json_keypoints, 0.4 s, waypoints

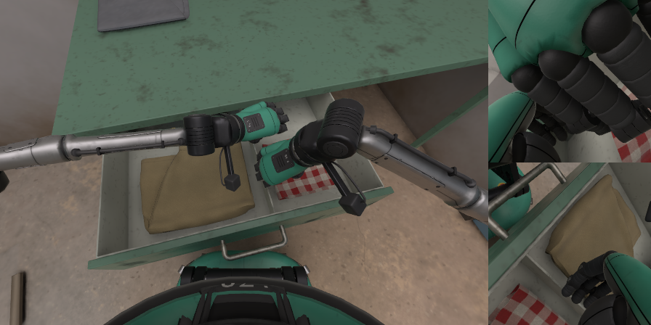R 352 -91 765, 33 -27 -90, -21 91 -35, 34, tips 15 22 124, 21 71 125, 4 71 126, -13 72 121, -28 74 109. L 470 -63 763, 46 -22 -86, -22 91 -35, 34, tips 15 -22 124, 21 -72 125, 4 -72 125, -12 -72 122, -28 -73 109. Base. Head 0 52. Camera 154 0 1215, 45 0 -89, 0 -100 0
{"right": {"points": [312.0, -59.0, 874.0, 357.4, -116.1, 774.9, 345.8, -66.6, 755.9], "thumb": [15.0, 22.0, 124.3], "index": [20.9, 71.3, 125.4], "middle": [4.2, 71.4, 125.5], "ring": [-12.7, 71.9, 121.5], "little": [-28.0, 74.0, 109.4]}, "left": {"points": [415.0, -37.2, 866.0, 464.4, -38.3, 753.3, 476.5, -87.9, 772.2], "thumb": [15.1, -22.2, 124.3], "index": [20.8, -71.7, 125.2], "middle": [4.1, -71.6, 125.1], "ring": [-12.5, -71.8, 121.7], "little": [-27.9, -73.4, 109.2]}, "base": [0.0, 0.0, 0.000], "head": [-0.001, 0.906]}

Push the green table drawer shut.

{"right": {"points": [312.2, -58.6, 975.3, 358.0, -115.3, 876.2, 346.4, -65.7, 857.3], "thumb": [15.0, 21.6, 124.5], "index": [20.9, 71.6, 125.5], "middle": [4.0, 71.7, 125.5], "ring": [-12.5, 71.5, 122.1], "little": [-28.0, 74.2, 109.4]}, "left": {"points": [415.4, -37.7, 968.5, 464.7, -38.2, 855.7, 476.6, -88.1, 874.3], "thumb": [15.1, -22.3, 124.3], "index": [20.7, -72.6, 125.1], "middle": [4.0, -71.9, 125.3], "ring": [-12.8, -72.2, 122.0], "little": [-27.7, -72.7, 109.4]}, "base": [0.1, 0.0, 0.000], "head": [-0.001, 0.904]}
